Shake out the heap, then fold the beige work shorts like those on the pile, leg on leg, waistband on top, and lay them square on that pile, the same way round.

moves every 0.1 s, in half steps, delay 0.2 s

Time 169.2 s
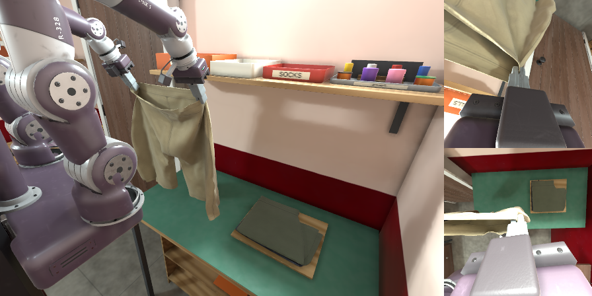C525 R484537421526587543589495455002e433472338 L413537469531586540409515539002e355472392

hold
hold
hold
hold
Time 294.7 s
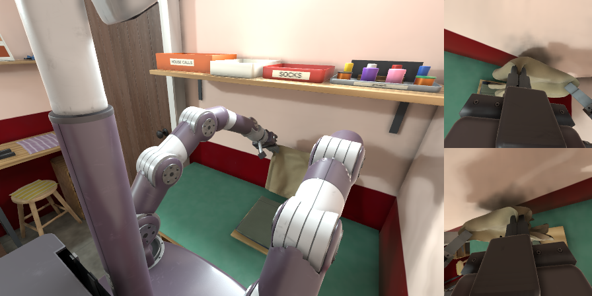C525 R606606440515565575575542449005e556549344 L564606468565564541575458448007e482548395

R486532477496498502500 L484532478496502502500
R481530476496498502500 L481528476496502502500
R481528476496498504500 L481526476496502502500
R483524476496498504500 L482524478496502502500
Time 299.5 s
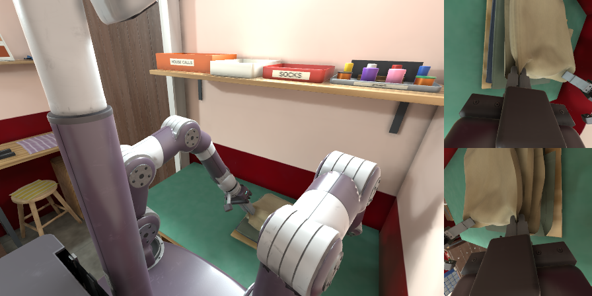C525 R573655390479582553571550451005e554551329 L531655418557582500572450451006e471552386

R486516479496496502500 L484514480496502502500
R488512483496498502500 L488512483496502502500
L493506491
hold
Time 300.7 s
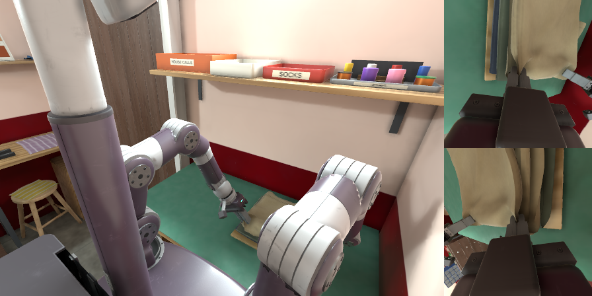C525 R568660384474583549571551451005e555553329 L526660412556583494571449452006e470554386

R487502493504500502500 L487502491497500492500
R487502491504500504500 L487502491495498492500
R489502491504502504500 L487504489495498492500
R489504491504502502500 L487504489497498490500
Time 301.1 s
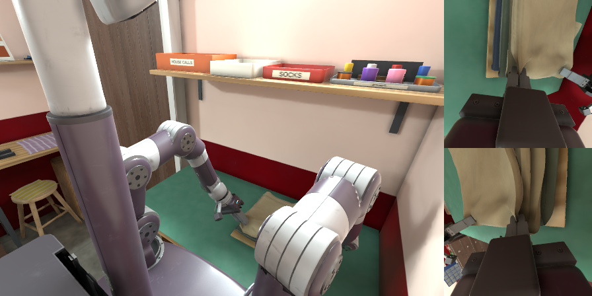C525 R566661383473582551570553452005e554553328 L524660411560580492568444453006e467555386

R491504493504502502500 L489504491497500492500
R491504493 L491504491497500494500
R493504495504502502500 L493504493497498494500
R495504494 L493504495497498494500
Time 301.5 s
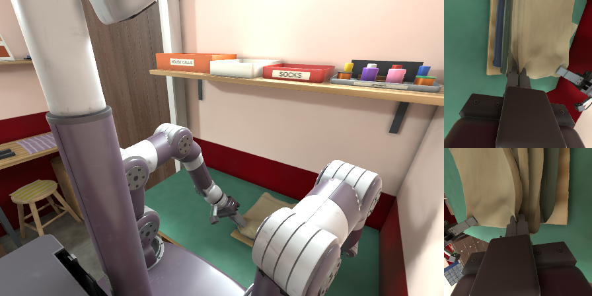C525 R564662381473580554569555453005e554554327 L522662409565576491565439455006e465557386

R495502494 L495502494
R498498496502500500500 L498500496500500498500
R498498498
L498500498
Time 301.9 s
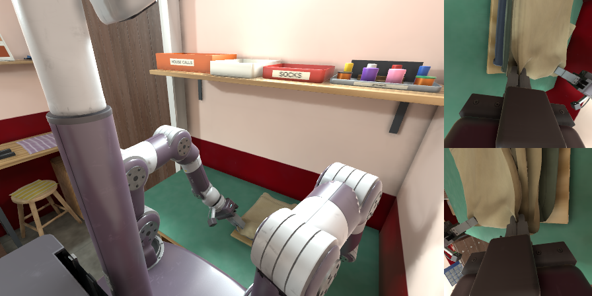C525 R563663380473579555568556453005e554555326 L521662408567573491564436457006e464559386

hold
hold
R498498498500500500513 L498498498500500500512
hold
R498498498500500500510 L498498498500500500510
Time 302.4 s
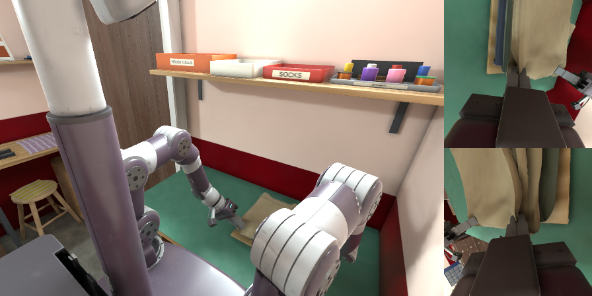C525 R563663380473579556568556454005e554556326 L521663408568573491563436457006e464559386

hold
hold
hold
hold
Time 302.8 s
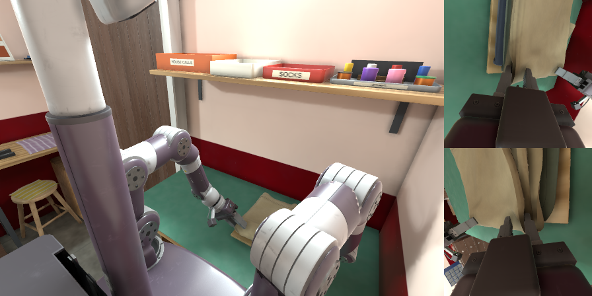C525 R563663380473579556568556453028e554555326 L521663408568573491563436457028e464559386

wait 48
R504496496 L494498503
R509494491 L488496505
R513492487498500498500 L485494508
R513490487 L485492508
R515488486498500496500 L483490508
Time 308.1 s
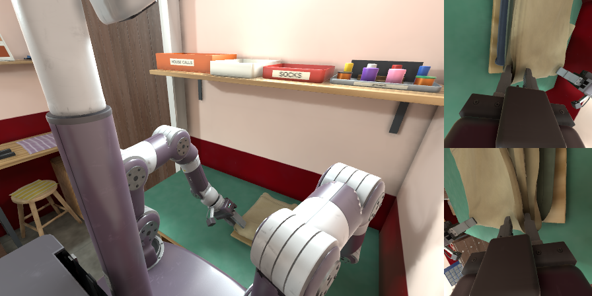C525 R565662379473579555568556453028e554555325 L519662409568573491563436457028e463559386

R515488486498500496500 L481488508
R515486486495500494500 L479484510502500502500
R517484486495500490500 L479482512505500506500
R517484486493500491500 L479480512507498509500
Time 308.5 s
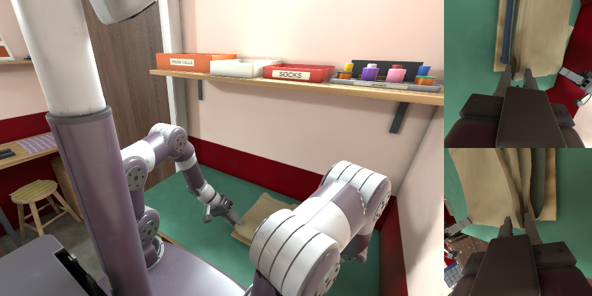C525 R568660376475580554570553452028e555553324 L516660411568573491563436457028e461557387

R515482488493500491500 L479480510507500509500
R513480489493500491500 L481478510505500510500
R511478489493500491500 L483476510505500508500
R511478491493500491500 L487478507505500506500
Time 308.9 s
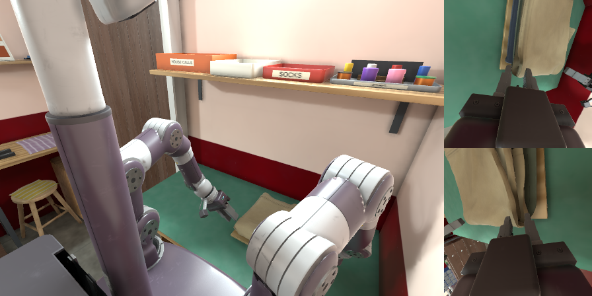C525 R572656374481584550573546450028e553549322 L512656413563577495567442454028e459553385

R509478491495500490500 L489478507505500506500
R507478493495500492500 L490478505503500506500
R508478495495500492500 L492480505503500506500
R508480495495500494500 L494482505502500504500
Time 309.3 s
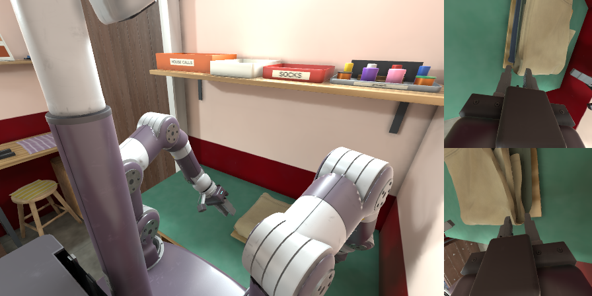C525 R574652372487587547576539448028e550545320 L509651415560580497570447452028e457548382

R506482495495500494500 L496484502502500504500
R504488496 L496488500
R500494498
hold
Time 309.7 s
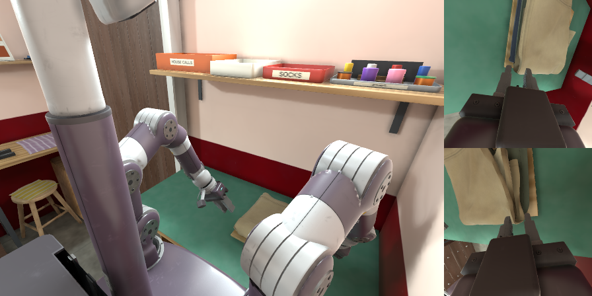C525 R576648372491589544578534447028e548541319 L508648416557582499571450452028e456545380

hold
R498488502500500500508 L502488502502500502508
R498478504500500498516 L502478504504500504516
R500470504500500496500 L504470504504500504500
R500468504500500496508 L504468504504500504508
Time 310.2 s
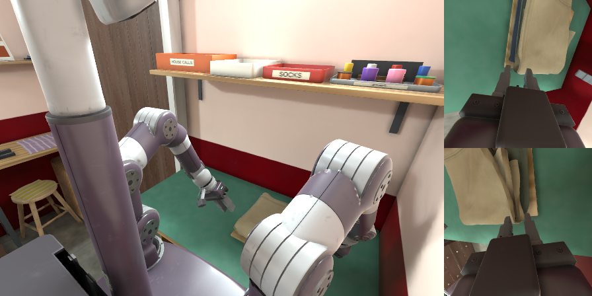C525 R576647372491590544578534447034e547541319 L508647417557582499572450451036e456544380

R501464508 L505464506505500506500
R501460510498500496509 L505460508505500506509
R501456510498500496500 L507456509507500505500
R501454510500502496508 L509454509507500507508
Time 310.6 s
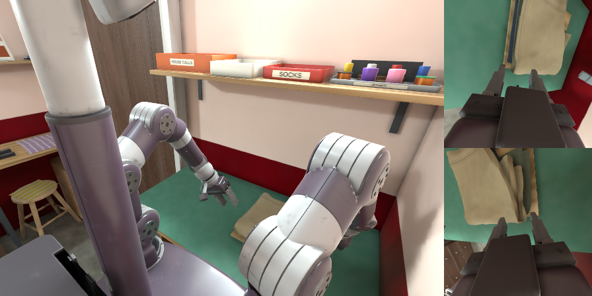C525 R576640373493590543578532447052e544537317 L509640418554584502574454450052e456539377

R501454510500502496500 L509452509507500507500
R501454510497500494508 L507452507505500506508
R501456510 L507456507505498506500
R501458510500500496508 L507458509507498505508
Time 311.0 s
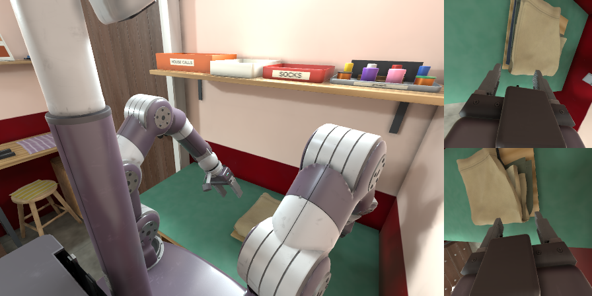C525 R577631376496590543579529446069e540533315 L511631420549587506576461448069e455534373

R501462508500500496500 L507462507507500505500
R501466506500500496509 L505466506505500506509
R501470506 L505470506502500504500
R500474504500500498500 L502474504502500504500
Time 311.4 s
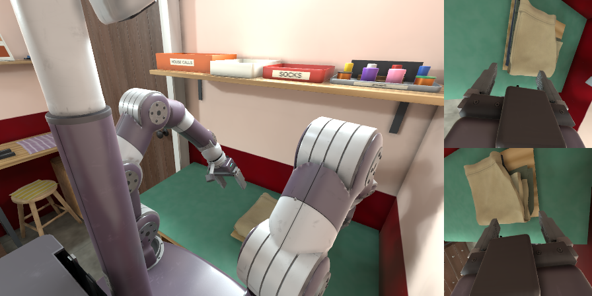C525 R577622378499591542580526446085e537530314 L513622422545588510578466447085e455530370

R498484502 L502484502
L500494500
hold
R500498500
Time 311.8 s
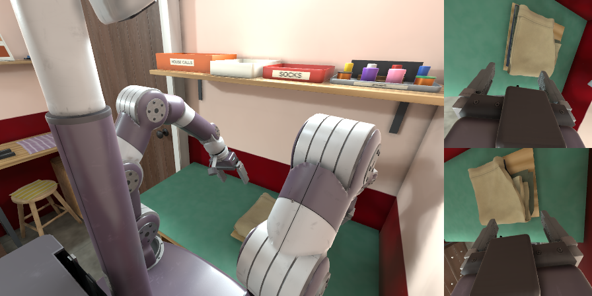C525 R578617379500591541580525445094e535529313 L514617423543590512579469446094e454529368

R500500502500500500485
R501506512498500498500
R502514522496500496485
R505522530496500496500
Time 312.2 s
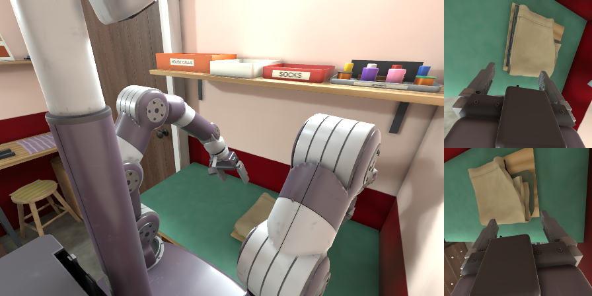C525 R578617380500591541580525446080e535529313 L514617423543590512579469446094e454529368

R505526534496500496485
R506530536493500495500
R506534538493500495486
R506540540493500495500
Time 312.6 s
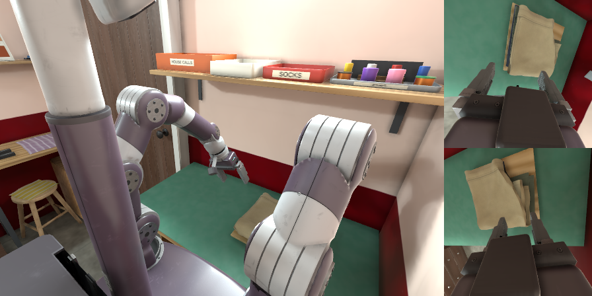C525 R579622386502593538581521445050e539531319 L514617423543590512579469446094e454529368

R506544542493500493485
R506548540493500493500
R506550540491500493487
R508552535491500493500
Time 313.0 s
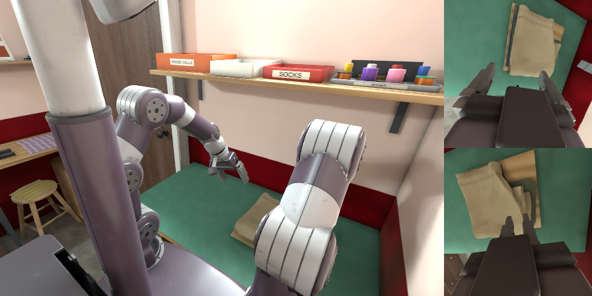C525 R580631395506595532582514444021e543536329 L514617423543590512579469446094e454529368

R507552533493500493500
R505550528493500495500
R504546522494500497500
R504542518496500496500
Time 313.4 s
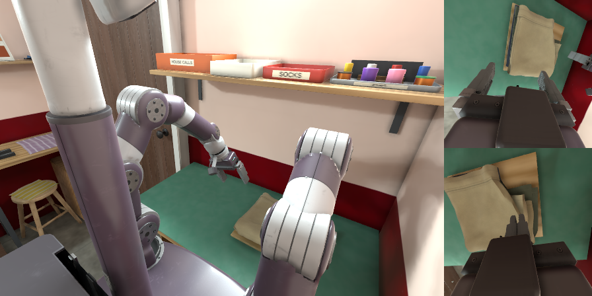C525 R582642403510596526582507443006e547544340 L514617424543590512579469446094e454529368

R502540516496500496503
R501536514496500496503
R503532510498500496500
R500518504
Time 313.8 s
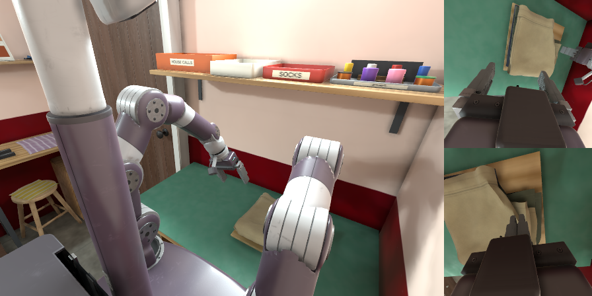C525 R582652407512597521582502443007e549551348 L514617423543590512579469446094e454529368

R500504500500500498500
hold
R498498498500500500503
R498498498500500500503
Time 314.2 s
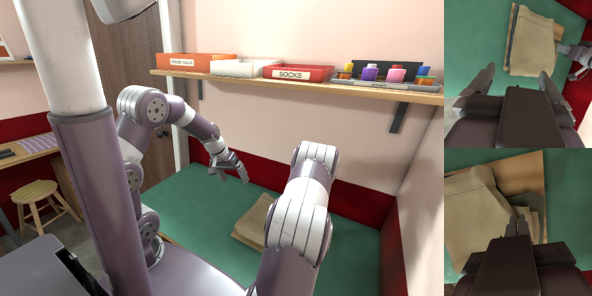C525 R583657409514597520582500443007e549555351 L514617424543590512579469446094e454529368

R500498498500500500496
hold
hold
hold
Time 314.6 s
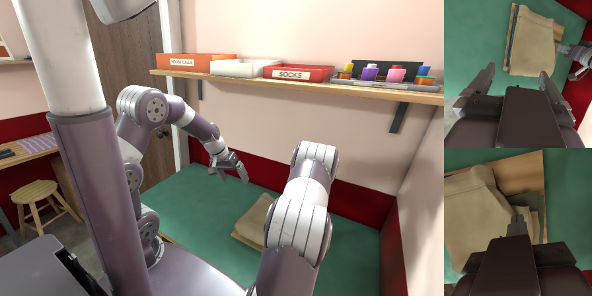C525 R583657409514597519582500443003e549555351 L514617424543590512579469446094e454529368

R500506498
R502514496
R502518496
R503516494502500500500
R505516491
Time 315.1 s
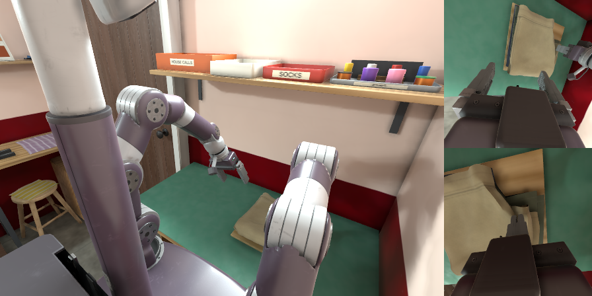C525 R583658409514597519582500443003e550556351 L514617423543590512579469446094e454529368

R505514491
R509514491
R513514489500498500497
R516514484
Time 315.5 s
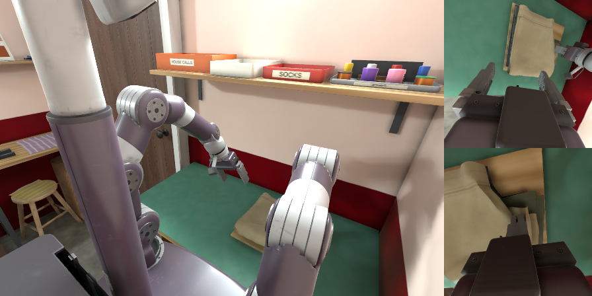C525 R584662407514597520582500443003e551557351 L514617423543590512579469446094e454529368

R520512482500500500506
R522508482
R524504479
R526502477
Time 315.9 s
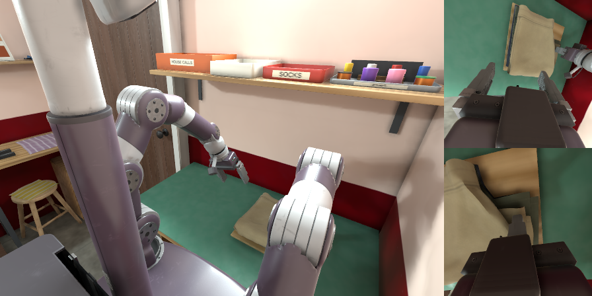C525 R588665405514597520583500444002e554559351 L514617424543590512579469446094e454529368

R528500477
R524500479
R520496482
R514484484
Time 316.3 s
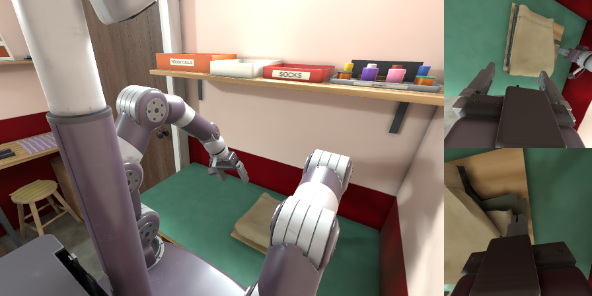C525 R593666401513597520583500444002e557560349 L514617423543589512579469446094e454529368

R509472485
R505464485
R501460486
R499460486
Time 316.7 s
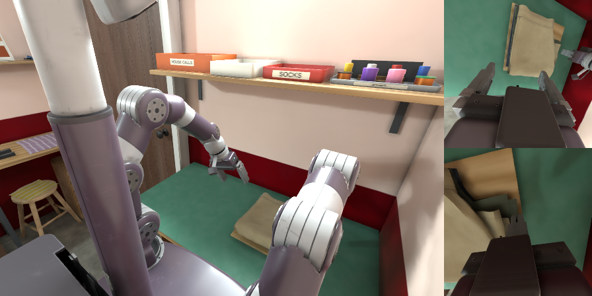C525 R597664397514597520583500444002e559558346 L514617423543590512579469446094e454529368

R497464488500500502500
R493470489
R491472491502500504500
R491476491502500504500
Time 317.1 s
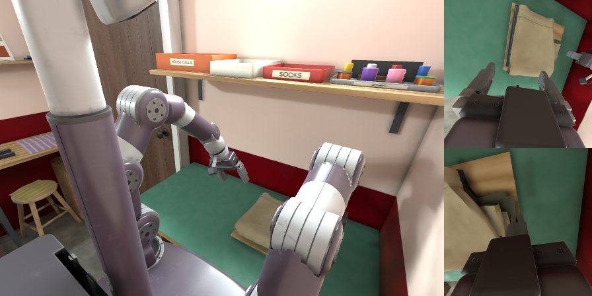C525 R597656395513597520583501444002e557552342 L514617423543590512579469446094e454529368

R491478491502500504500
R491478491502500504500
R491478489
R491482489502500502500
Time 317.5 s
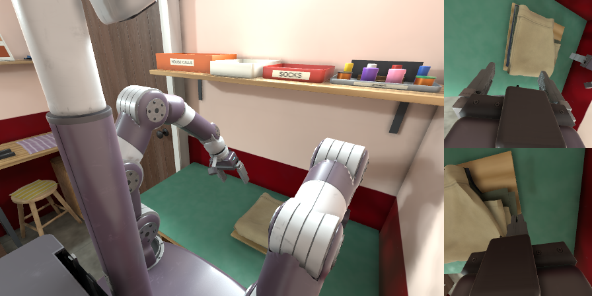C525 R596651393511597522582503444002e555548339 L514617423543590512579469446094e454529368

R491482491502500504500
R491484491
R491484491500500502500
R493490495
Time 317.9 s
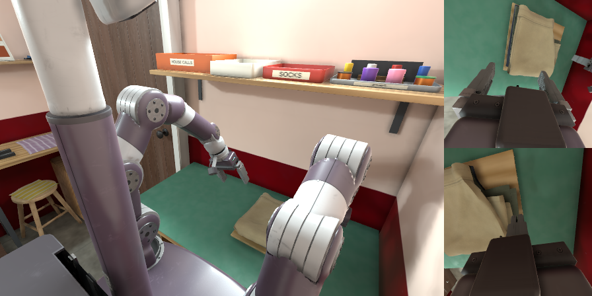C525 R594647391509597524582506444002e554545336 L514617423543590512579469446094e454529368

hold
hold
hold
R491486491502500502513
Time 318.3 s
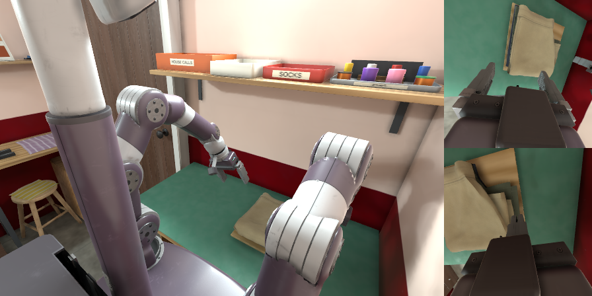C525 R593645390508597524582507444002e553544335 L514617423543590512579469446094e454529368

R482476484502500504526
R478468478500500504500
R476466478500500504513
R473460475503500506500
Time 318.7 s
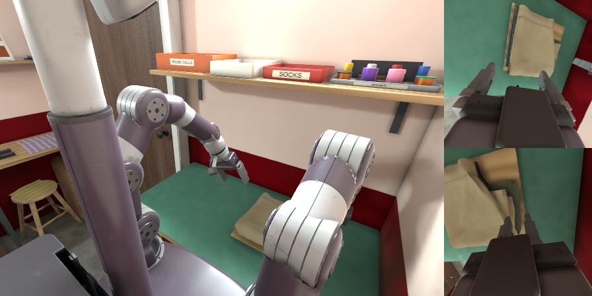C525 R591642388507597525582509444028e551542333 L514617423543590512579469446094e454529368

R469458471503500508513
R467454469501498508500
R467452469501500508514
R466450467501500508500
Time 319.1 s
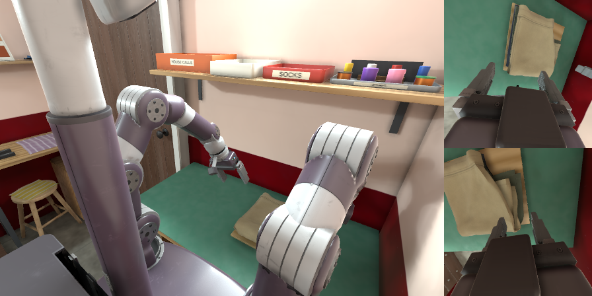C525 R585633383503596527582513444054e546536327 L514617423543590512579469446094e454529368

R467454469503500508513
R471458473
R475464476501498506513
R478468478501498506500
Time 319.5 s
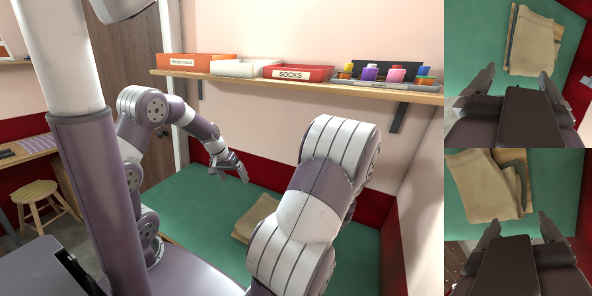C525 R579623377498596528581518444081e540531318 L514617423543590512579469446094e454529368

R480474482501500506500
R489484489
hold
hold
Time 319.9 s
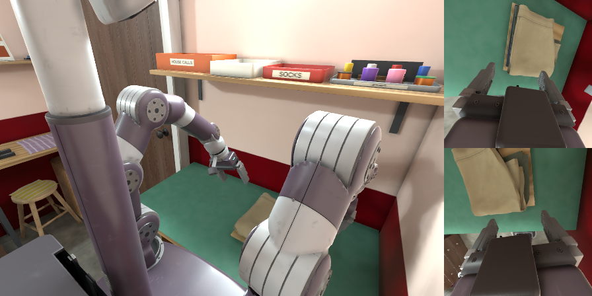C525 R575617373495596529581521445094e535528313 L514617423543590512579469446094e454529369

R498498498
R498498498
hold
hold
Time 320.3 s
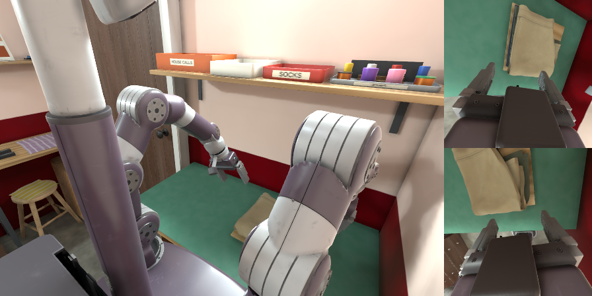C525 R575617373495596529581521445094e535528312 L514617423543590512579469446094e454529368

hold
hold
hold
hold
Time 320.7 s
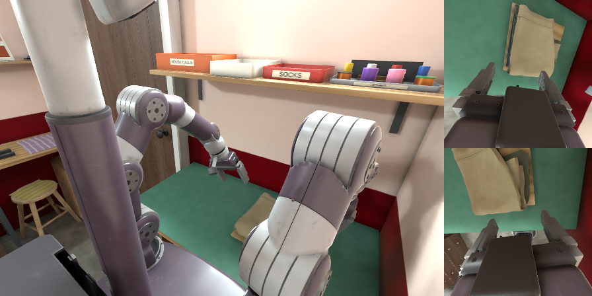C525 R575617373495596529581521445094e535528312 L514617423543590512579469446094e454529368

hold
hold
hold
hold
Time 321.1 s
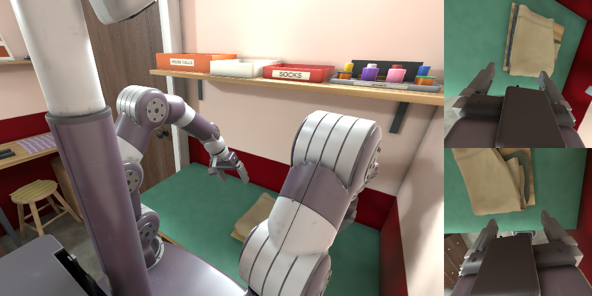C525 R575617373495596529581521445094e535528312 L514617423543590512579469446094e454529368

done
